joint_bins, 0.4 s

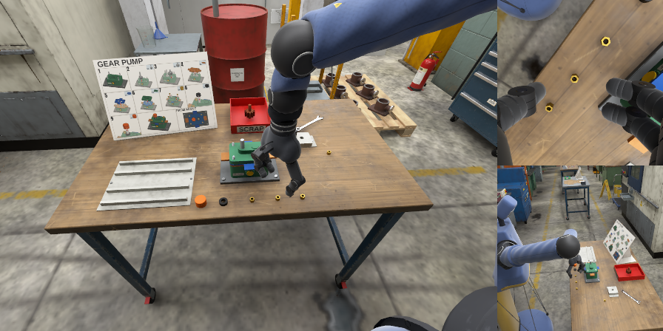R joints 123 42 -120 135 -69 12 152, 548 -193 92, 0 0 -100, 89 47 0, 68, tips 0 -53 177, 15 38 168, -15 37 166. Torso joints 647. Base. Head -12 45. Camera 135 -23 586, 69 -15 -71, -21 -98 0

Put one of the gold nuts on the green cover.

109 128 126 128 129 107 136 64 128 140 114 128 121 128 128 121 129 128 128 128 128 128 128
